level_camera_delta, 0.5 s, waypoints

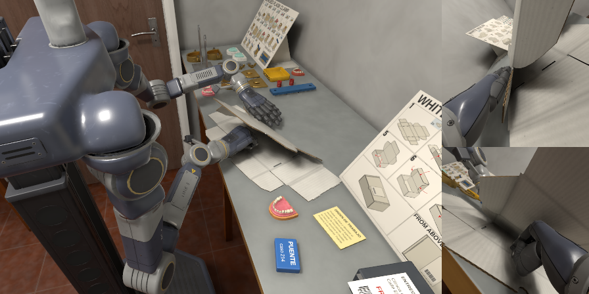R 75 588 750, 51 74 44, 57 -67 48, 0, tips 21 44 81, 17 48 125, 6 44 74, -10 40 66, -22 39 60. L 120 615 909, 23 95 -20, -56 29 77, 25, tips 44 -109 72, 27 -143 97, 4 -154 102, -17 -145 97, -40 -123 85. Base. Camera 598, -2 62 78, 100 3 0

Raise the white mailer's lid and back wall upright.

R500522497496501503500t500500500i508474485m500500500r500500500l501499501 L510496504504502499511t525511503i500500500m500500500r500500500l500500500 B499500500
